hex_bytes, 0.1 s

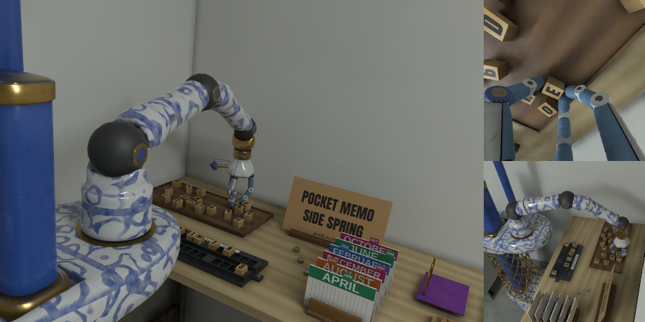R 44 576 1387, 0 100 1, 41 -1 91, 26, tips 0 -43 147, 9 5 147, -9 5 147. Base. Camera 611, 3 30 95, 99 -10 0

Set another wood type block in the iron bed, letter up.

800800800800800800DA8800800800800800800800800800800800800
